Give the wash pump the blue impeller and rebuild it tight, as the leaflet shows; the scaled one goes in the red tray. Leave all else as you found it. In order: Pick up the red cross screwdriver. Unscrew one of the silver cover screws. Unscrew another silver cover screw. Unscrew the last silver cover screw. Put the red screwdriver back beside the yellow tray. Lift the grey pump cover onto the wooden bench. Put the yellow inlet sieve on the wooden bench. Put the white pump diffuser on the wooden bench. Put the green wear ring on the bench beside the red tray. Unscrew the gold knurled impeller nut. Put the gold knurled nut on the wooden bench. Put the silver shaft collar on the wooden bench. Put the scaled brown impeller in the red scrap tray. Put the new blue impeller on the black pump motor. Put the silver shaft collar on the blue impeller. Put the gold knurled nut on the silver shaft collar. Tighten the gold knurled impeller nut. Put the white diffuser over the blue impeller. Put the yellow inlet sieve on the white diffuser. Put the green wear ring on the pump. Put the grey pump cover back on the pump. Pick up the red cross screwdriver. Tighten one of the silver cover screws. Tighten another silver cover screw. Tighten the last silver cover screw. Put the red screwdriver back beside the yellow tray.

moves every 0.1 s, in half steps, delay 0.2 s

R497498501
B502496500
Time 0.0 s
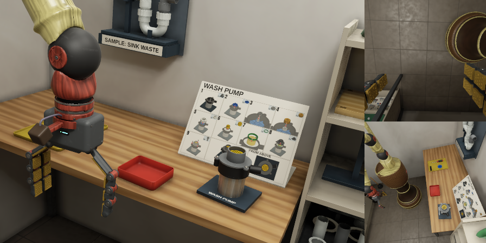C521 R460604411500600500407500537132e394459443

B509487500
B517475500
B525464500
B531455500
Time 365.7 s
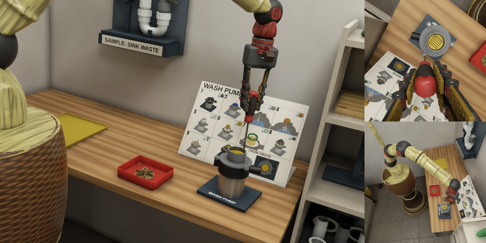C521 R561589548500600500403500474030e470483510

R496494495501380498500
R498496496500380500500
R498498496500386500500
R498504496502426501500
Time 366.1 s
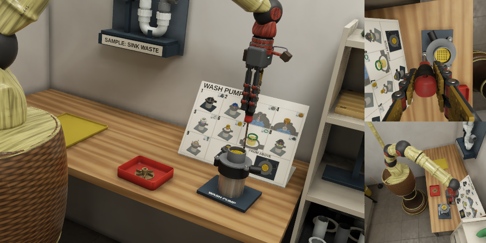C521 R561589548500600500458500409030e469482510

R497508498500480500500
R496506499500544500500
R494502501500592500500
R496502499500616500500
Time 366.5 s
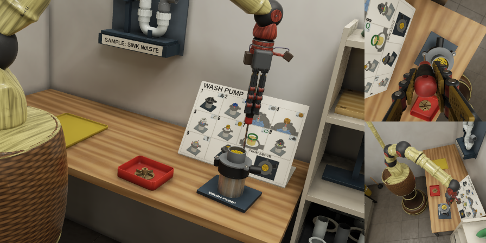C521 R561591547500600500495500400030e470483510

R497502501500622500500
R497502501500624500500
R497502501500624500500
R497502501498622499500
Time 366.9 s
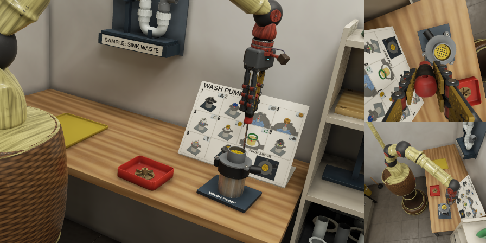C521 R561591548500600500424500435030e470483510

R499502502498622499500
R499502502498622499500
R498502499500624500500
R499502497501624498500
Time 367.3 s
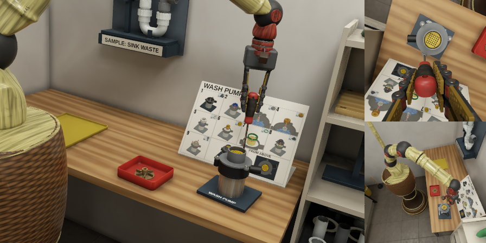C521 R561591549500600500401500516030e471484511

R499502497499622497500
R499502497498622499500
R499502497498622499500
R498502496498624499500
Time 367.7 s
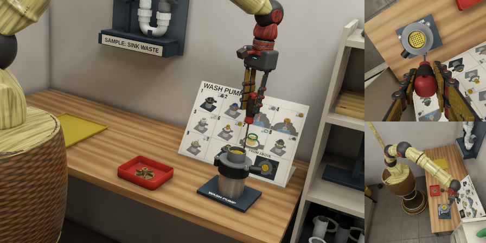C521 R562591549500600500448500586030e471484511

R499502494498624499500
R497502493498622499500
R497502493498622499500
R496502495498622499500
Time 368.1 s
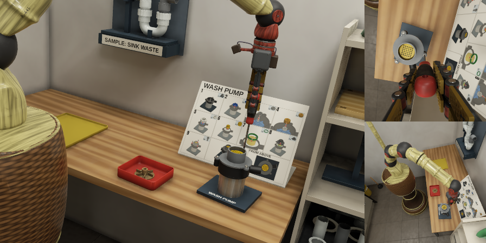C521 R563591548499600500532500595030e471484511

R495502494498624499500
R495502494498624499500
R495502494498616499500
R495502497498574499500
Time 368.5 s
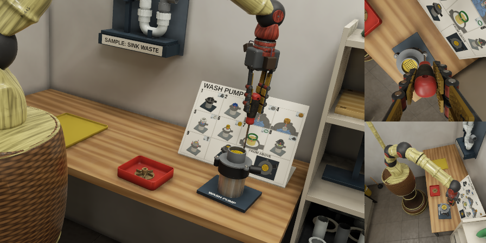C521 R563591547500600500593500536030e471484510

R495500497498530499500
hold
hold
R497494498
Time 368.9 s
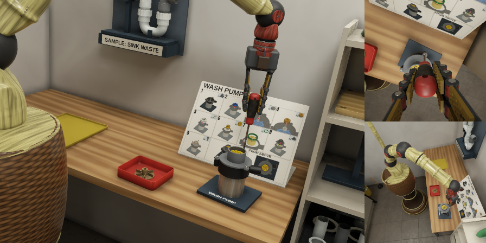C521 R562591547500600500600500494030e471484510

R497488498500492500500
R497486501500452500500
R497488501500408500500
R496494502500386500500
R496496502500380500500
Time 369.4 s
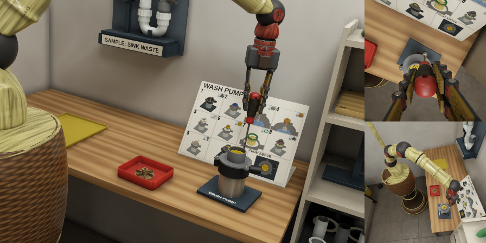C521 R563590547500600500600500507030e471483510

R497496501500380500500
R497496501500380500500
R496496502500380500500
R494496501500380500500
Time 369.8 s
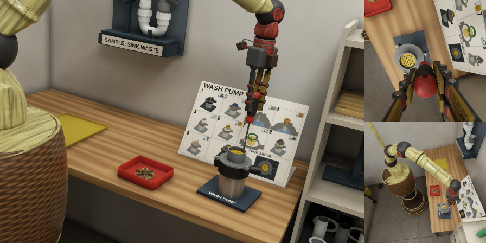C521 R562589548500600500561500579030e471484511

R494496501502380501500
R494494501502378501500
R494494498500378500500
R494496498500380500500
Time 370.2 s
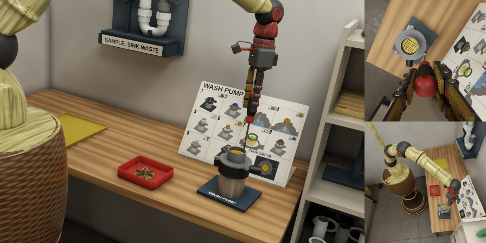C521 R562590548500600500480500598030e471483511

R494496498500380500500
R494496498500380500500
R494496498501380498500
R495496497502378501500
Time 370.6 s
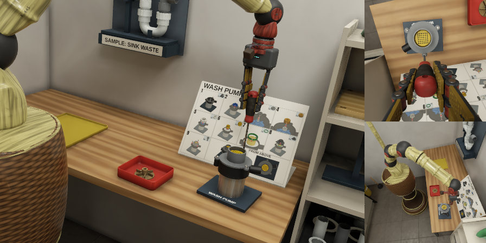C521 R562590548500600500412500547030e470483511

R495494497502378501500
R496494495500380500500
R496496495501380498500
R496494495500380500500
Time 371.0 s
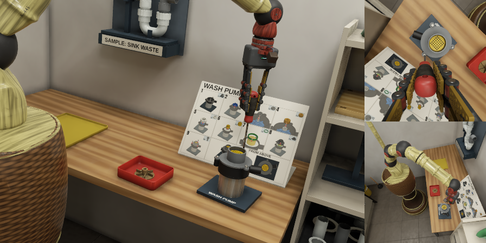C521 R561589548499600500407500463030e470483510

R498494496500380500500
R498496496500386500500
R498504496502426501500
R497510498500480500500
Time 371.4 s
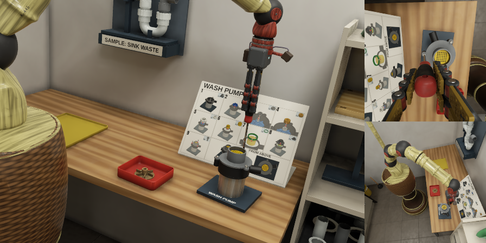C521 R561589547500600500468500405030e470482510

R497508498501544498500
R496502499500592500500
R496502499500616500500
R496502502500622500500
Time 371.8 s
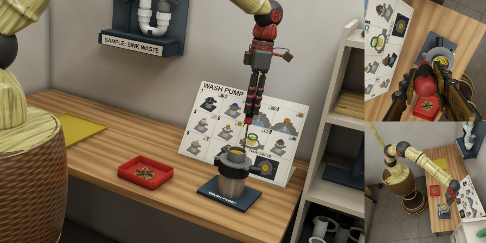C521 R561591547500600500487500401030e470483510

R496502502500624500500
R496502502500624500500
R497502501500622500500
R499502502500622500500
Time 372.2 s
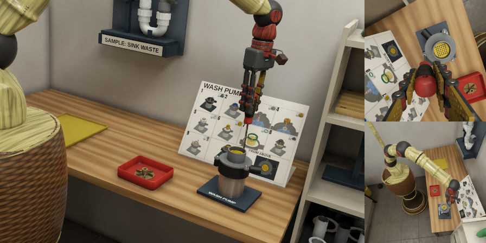C521 R561591548500600500417500444030e470483510

R500502500500622500500
R498502499498624499500
R498502499498624499500
R499502497498622499500
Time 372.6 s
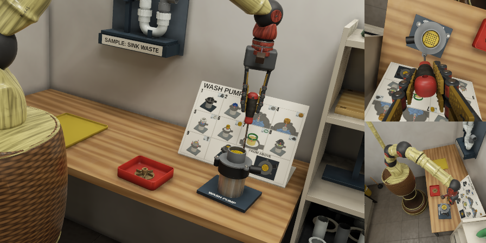C521 R562591548500600500404499526030e471484511

R499502497498622499500
R499502494499622497500
R499502494499624497500
R499502494498624499500
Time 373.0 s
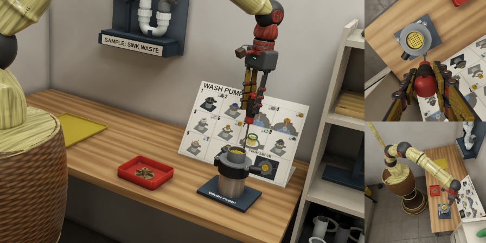C521 R562591549499600500458500591030e471484511

R498502496498622499500
R496502495498622499500
R495502494498624499500
R495502494498624499500
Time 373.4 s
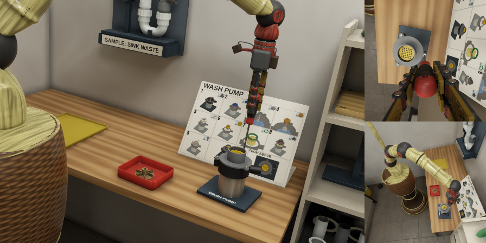C521 R563591548499600500542500591030e472485511

R495502494498622499500
R493502495498614499500
R495502497500574500500
R495502497500532500500
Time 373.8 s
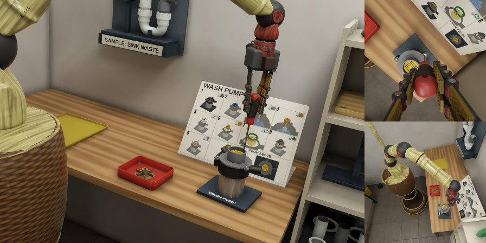C521 R563591547500600500597500526030e471484510

hold
hold
R496494499
R496488499498492499500
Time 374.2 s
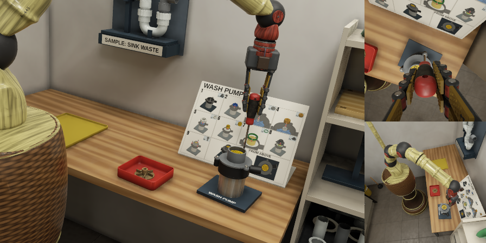C521 R562591547500600500600500493030e471484510

R496486499500452500500
R497490501500408500500
R497494501500384500500
R497496501500380500500
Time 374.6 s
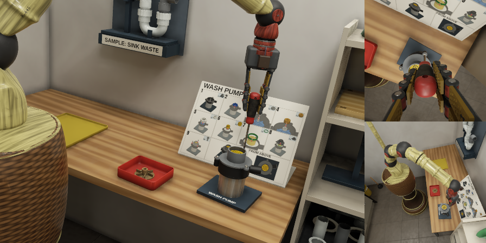C521 R562590547500600500600500507030e471483510

R497496501502380501500
R496496502502380501500
R496496502500380500500
R496494502500380500500
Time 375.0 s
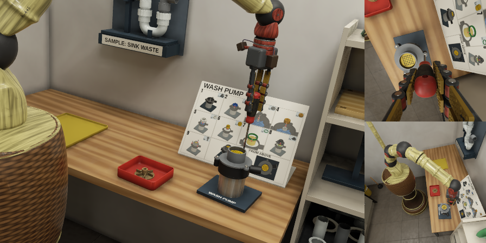C521 R562590548500600500561500579030e471484510

R494494501500378500500
R493496500500378500500
R493496500500380500500
R494496498502380501500
